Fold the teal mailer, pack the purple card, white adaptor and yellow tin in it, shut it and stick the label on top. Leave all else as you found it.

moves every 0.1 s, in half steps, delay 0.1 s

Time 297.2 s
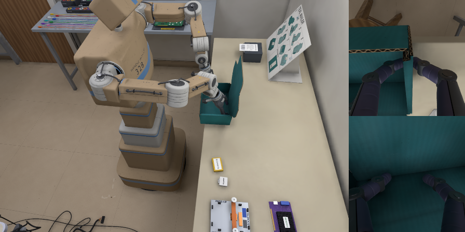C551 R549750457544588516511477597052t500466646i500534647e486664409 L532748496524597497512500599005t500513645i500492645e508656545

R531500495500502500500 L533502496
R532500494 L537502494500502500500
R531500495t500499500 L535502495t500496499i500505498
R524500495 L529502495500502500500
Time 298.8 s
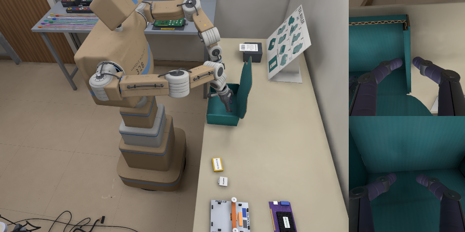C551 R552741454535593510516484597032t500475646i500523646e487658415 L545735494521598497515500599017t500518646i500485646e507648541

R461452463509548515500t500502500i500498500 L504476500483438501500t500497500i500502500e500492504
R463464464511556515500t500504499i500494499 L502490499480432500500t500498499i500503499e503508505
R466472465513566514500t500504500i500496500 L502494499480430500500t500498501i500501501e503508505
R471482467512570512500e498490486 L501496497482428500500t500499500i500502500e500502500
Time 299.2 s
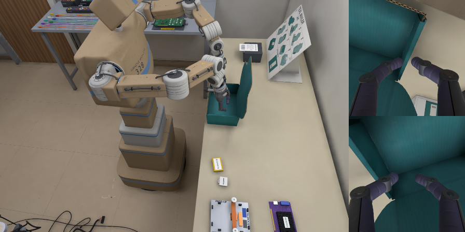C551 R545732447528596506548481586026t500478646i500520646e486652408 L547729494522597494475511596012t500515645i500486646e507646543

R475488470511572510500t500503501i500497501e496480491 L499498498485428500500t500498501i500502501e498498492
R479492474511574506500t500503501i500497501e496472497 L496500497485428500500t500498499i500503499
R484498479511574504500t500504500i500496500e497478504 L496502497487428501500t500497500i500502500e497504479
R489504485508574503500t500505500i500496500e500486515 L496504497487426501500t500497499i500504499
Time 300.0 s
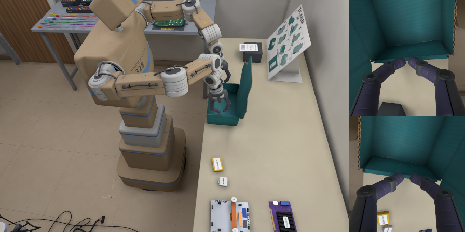C551 R539732438522597495597478497006t500488645i500510645e486648408 L547731492525597499406524524002t500510645i500491646e506649538

Rt500503499i500496498 Lt500500501i500499501
Rt500499501i500501501
Rt500501500i500498500
Rt500498501i500503502
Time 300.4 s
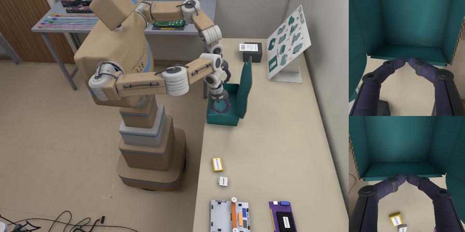C551 R539732438522597493597477488002t500489645i500508645e486648409 L547731492525597501404524514004t500510646i500490647e506649537

Rt500503499i500496499
R496498500t500500501i500501500 L497496504
R496498497t500503499i500496498 L496496506
Rt500498501i500503502
Rt500501499i500498500
Rt500503499i500496499 L496496502
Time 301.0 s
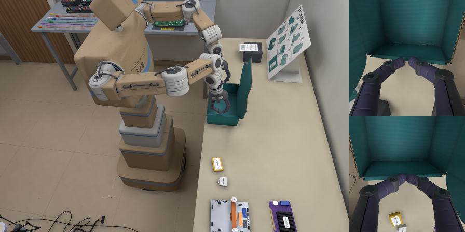C551 R539732438522597493597477488001t500490645i500508645e486649409 L547731493525597501404524514004t500510646i500490647e506649538

Rt500499501i500502501
R496498502500502500500 L496498502
R493506503500504500500t500498501 L496506502498504501500
R488514503500506500500 L497514504498506501500
R488516503 L497516504
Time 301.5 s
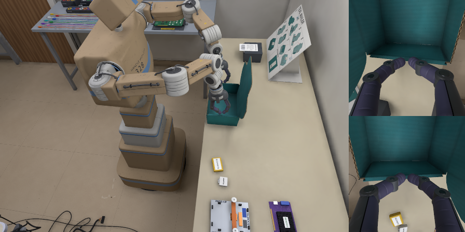C551 R539733438522597493597478487003t500490646i500509646e486649409 L547732493524597500404524515004t500510646i500490647e506650538

R492518502 L498514501
R496520502t500495503 L500516500t500502501
R500522500t500492504 L503518501
R502524499t500491505 L503520501t500505502
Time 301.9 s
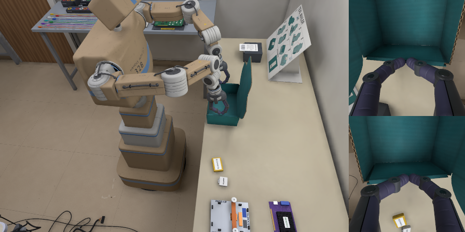C551 R537734439522597492596477485000t500496643i500510647e486650409 L546733493524597499404524516000t500507644i500490647e506651538

R501524497t500489505 L503520501t500507503
Rt500491505i500499500 Lt500509505
Rt500496503i500494498
Rt500500501i500489496 Lt500511506
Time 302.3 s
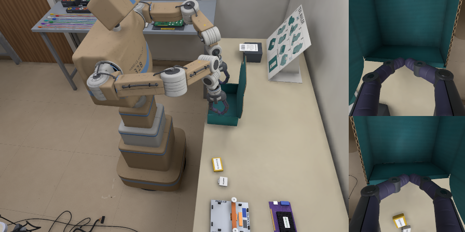C551 R537735439522597492596477485000t500496642i500511646e486651410 L546734493525597499404524516000t500505642i500490647e506652538

Ri500488495 Lt500512506
Rt500500501i500487495 Lt500514507
R499522498t500501500i500487495 Lt500515507
Rt500502500i500485494 L503518501t500515507
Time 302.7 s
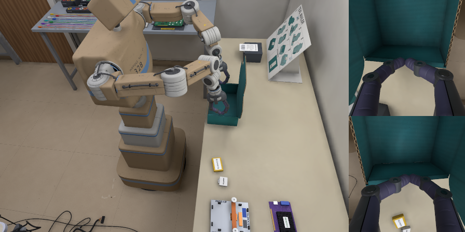C551 R538735439523597492596476485000t500497642i500510645e486651410 L546734493524597499404524516000t500506643i500490647e506652538

Rt500503500i500484494 Lt500516507
Rt500503499i500483493 Lt500517507
R497518499t500503499 L504516503t500524507i500494500
R497504499t500499501i500488496 L504498503t500526507
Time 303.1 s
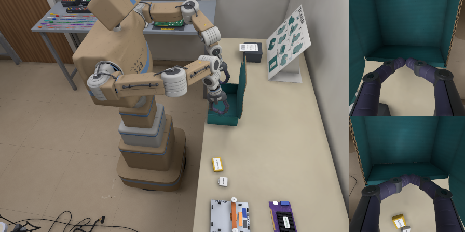C551 R538735439523597492596476485000t500498641i500509644e486651410 L546734493525597499404524516001t500507644i500489647e506651538

R497484499t500492503i500498500 L501478506500502500500t500528506
R497458499504496503500t500487505i500506502e495468494 L489466518503516501500t500526505e501462522
R493432499504492503500t500488504i500508502e492446493 L478462533507532501500e499450536
R490422498503490505500e488440499 L472468544511544499500t500497499
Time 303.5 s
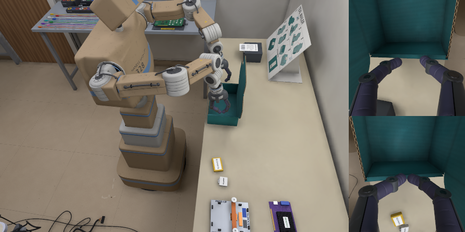C551 R538730438521598493597478487005t500488645i500510645e486648409 L547730495524597499406524524032t500533650i500484647e506648540

R493426499502492504500e489444510 L473482550511548499500t500485497
R498438501500502500500t500499500e491454518 L476490553512550501500t500483497
R500452504496512495500e492468521 L476492553513552500500t500488497
R500470504e497488517 L474490554513554500500
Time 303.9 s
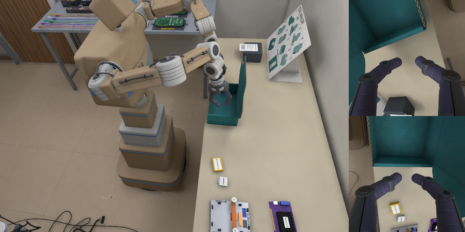C551 R538716438520598494597479488016t500483646i500516647e483636409 L542726505524597498420521556019t500520647i500484647e507641551

R499488503498504496500 L472490553513552500500
R497498499 L472490553513552500500
L474490552514552498500
L474490552514552498500
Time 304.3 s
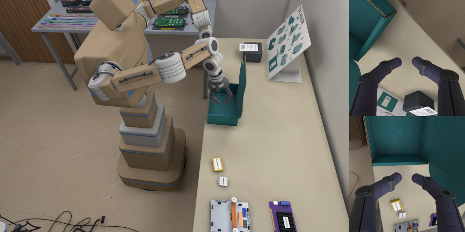C551 R538714439522597492596477485016t500483646i500516647e483634410 L536724517525597498451514586016t500517646i500484647e505636566

L474490552513550499500
L472490553513552500500
L471490551513550499500
L472490548514548498500e481486544
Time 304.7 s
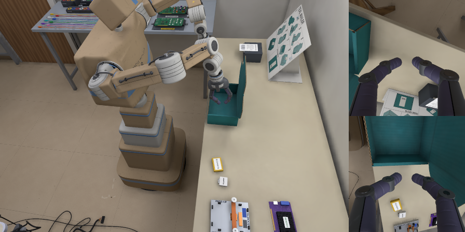C551 R538714439522597492596477486016t500483646i500516647e483634410 L531723528526597498485506599016t500517646i500484647e502634577

L476490544513544499500e481486540
L484492527509528500500
hold
hold
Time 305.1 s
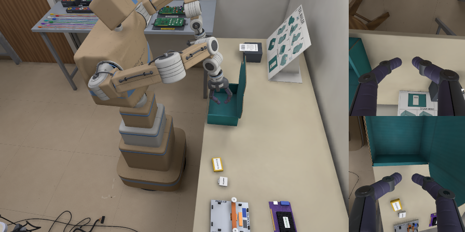C551 R538714439522597492596477486016t500483646i500516647e483634410 L528722535526597498506501600016t500517646i500484647e499632583

L498498496500500500500
L497498499
hold
hold
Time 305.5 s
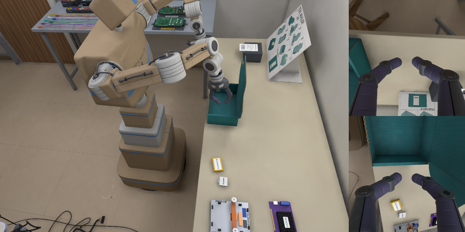C551 R538714439522597492596477486016t500483646i500516647e483634410 L528722535526597498506501600016t500517646i500484647e499632583

hold
R496498497 L498498496
R496498495
L498496496
L496496497
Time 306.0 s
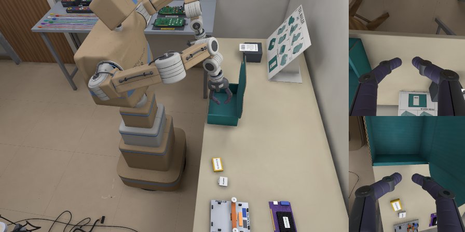C551 R538714438522597492596477485016t500483646i500516647e483634410 L528722534526597498506501600016t500517646i500484647e499632583

hold
hold
B500500497
B501498490
B503496479
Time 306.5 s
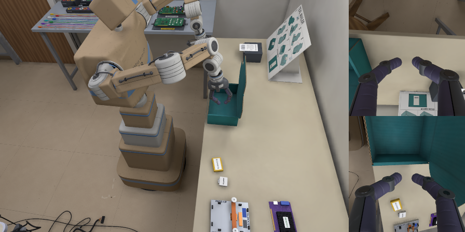C551 R538714438522597492596477485016t500483646i500516647e482634409 L528722534526597498507501600016t500517646i500484647e500632581

B504494466
B505492454
B506490444
B508488436
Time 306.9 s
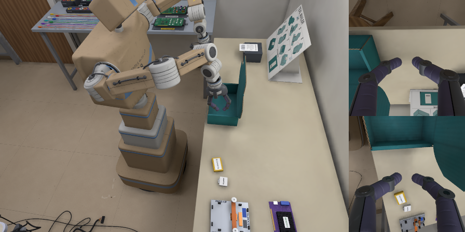C551 R534714426521597490595477477016t500483646i500516647e476634402 L533722522525597495515501599016t500517646i500484647e508632572

B508487429
B509486423
R496498500 B509485418
B509485417
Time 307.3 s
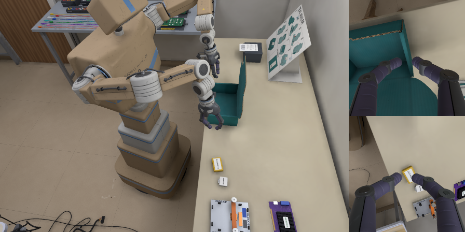C551 R520714395519597486587477457016t500483646i500516647e456634383 L540722489524597490537501593016t500517646i500484647e529632540

B509484414
B509485419
B509486421
B509487425
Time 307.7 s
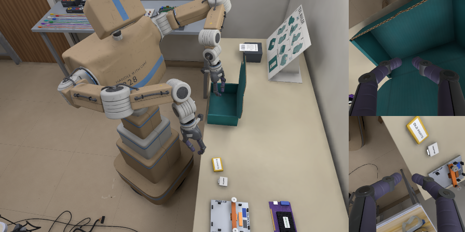C551 R497714367515597482574477437016t500483646i500516647e432634370 L539722454521597485557501582016t500517646i500484647e540632506

B508488432
B507489442
B505491450
B504493462
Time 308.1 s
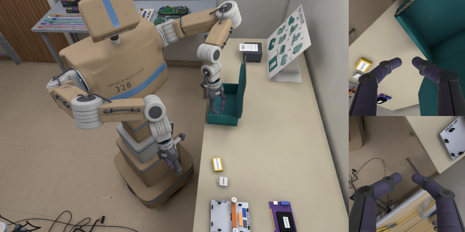C551 R478714350512597480563477426016t500483646i500516647e418634365 L534722429518597482570500571016t500517646i500484647e544632485

B503495472
B502497485
B501499492
B503501490
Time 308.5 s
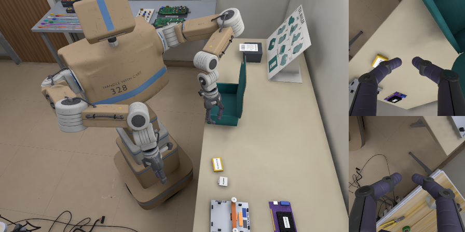C551 R467714344510597479556477421016t500483646i500516647e408634364 L529722417517597480576500565016t500517646i500484647e544632472

B506502479
B509503466
B512503454
B515504445
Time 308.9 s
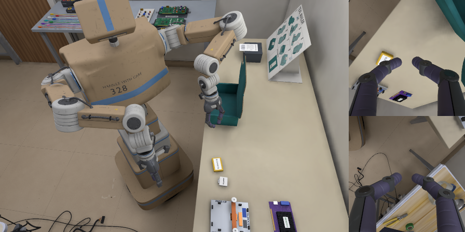C551 R462714340508597478552477418016t500483646i500516647e404634363 L528722410515597479580501560016t500517646i500484647e546632463

B518504435
B520504427
B521504421
B522505419
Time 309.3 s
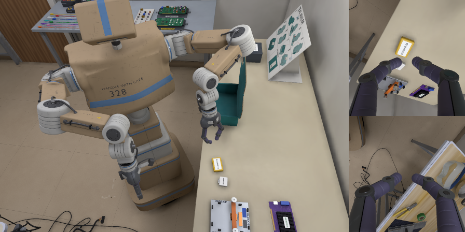C551 R445714330505597477536477410016t500483646i500516647e392634363 L522722387511597477589501546016t500517646i500484647e549632436

B522505416
B522504417
B522504418
B522505422
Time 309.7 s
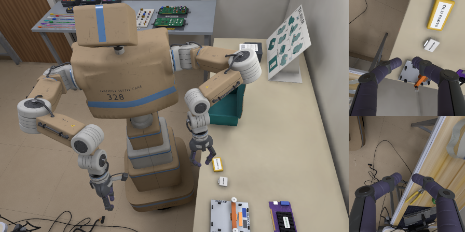C551 R416714320499597477512477403016t500483646i500516647e371634367 L506722356505597475598501521016t500517646i500484647e543632392

B520505427
B517504436
B514503446
B512502455
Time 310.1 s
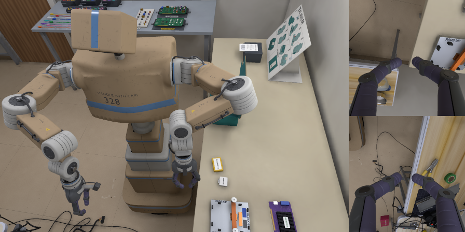C551 R396714318494597477495477403016t500483646i500516647e362634371 L490722337500597474600501503016t500517646i500484647e535632371

B509502466
B506501479
hold
hold
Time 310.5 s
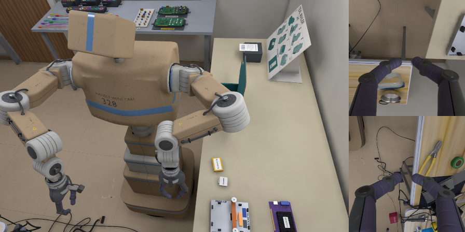C551 R383714319492597478484477404016t500483646i500516647e355634375 L479722328498597474600500493016t500517646i500484647e528632357

hold
hold
hold
L522500499502500499500t500506500i500494500
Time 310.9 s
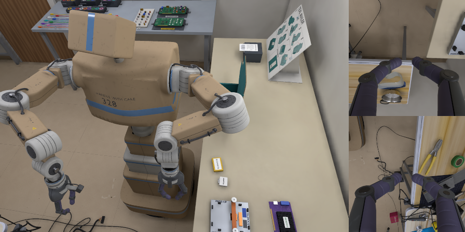C551 R383714319492597478484477404016t500483646i500516647e355634375 L479722328497597474600501493016t500517646i500484647e528632356

L547502496t500518500i500482500
L576506493504500500500t500529500i500471500
L593508492504500500500t500525500i500474500
L607510488504500500500
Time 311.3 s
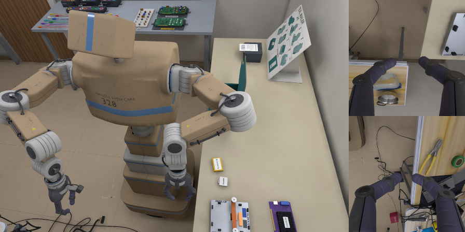C551 R383714319492597478484477404016t500483646i500516647e355634375 L490723326497597477600501493057t500538646i500465647e540635361

L615510486504500500500e577524550
L620510488504500500500e569524554
L621510490e559528552
L621512490502500499500e552528549
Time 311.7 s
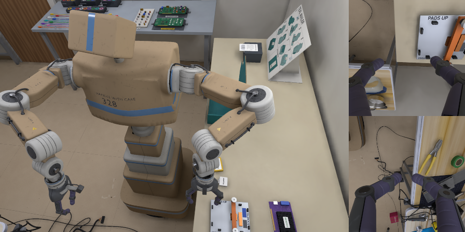C551 R383714319492597478484477404016t500483646i500516647e355634375 L514726323496598480600502493078t500548646i500453647e556641373

L623512489502500499500e544526546
L621510490e534526539
L621510490e530530535
L622510492497498499500
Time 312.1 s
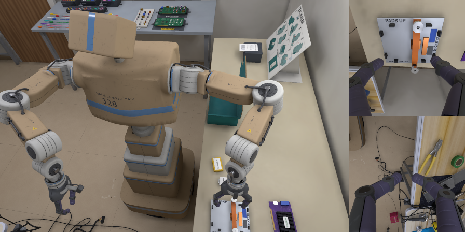C551 R383714319492597478484477404016t500483646i500516647e355634375 L536729321496598481600503492078t500548646i500453647e562645380

L622510492
L624510491496500497500
L619508491494500496500
L609508493491500495500
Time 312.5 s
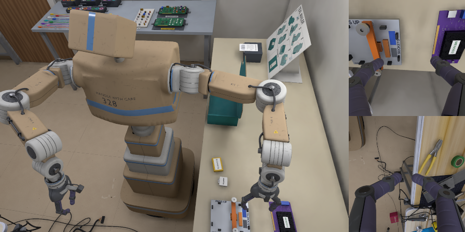C551 R383714319492597478484477404016t500483646i500516647e355634375 L562732319495598480600503493078t500548646i500453647e566650385

L601506495491498495500e494518487
L582504497493500494500
L563502497
L534498497496500495500
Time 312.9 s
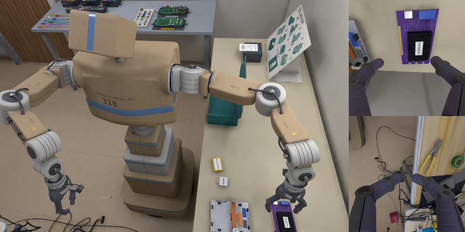C551 R383714319492597478484477404016t500483646i500516647e355634375 L583734317497597476600501493078t500548646i500453647e566653384

hold
hold
hold
hold
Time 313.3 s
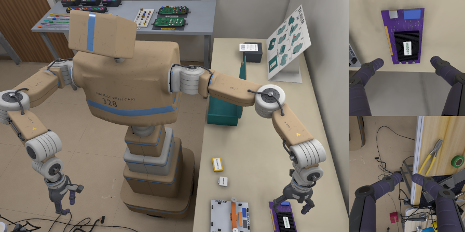C551 R383714319492597478484477404016t500483646i500516647e355634375 L587734317499597474600500493078t500548646i500453647e565653383

L497496504
L495496504
hold
L495496503
hold
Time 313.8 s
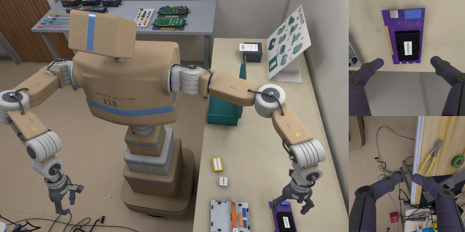C551 R383714319492597478484477404016t500483646i500516647e355634375 L587734317499597474600499493078t500548646i500453647e566653384

hold
hold
L499516498501500502500t500498500i500502500
L501536493501498502500t500493500i500509500
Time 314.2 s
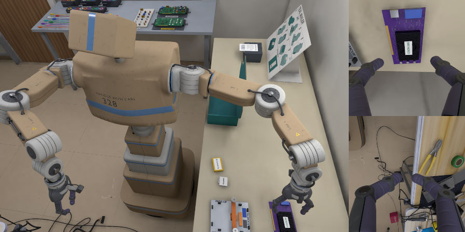C551 R383714319492597478484477404016t500483646i500516647e355634375 L587734317499597474600500493078t500548646i500453647e566653384

L501552488t500498500i500503500
L500556487t500493499i500510499
L499552489t500501500i500499500
L498538492
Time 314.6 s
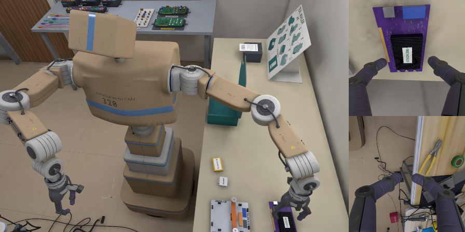C551 R383714319492597478484477404016t500483646i500516647e355634375 L588747313498597475600501494064t500541646i500461646e561659376

L497528495t500502500
L496520497
hold
L497500504
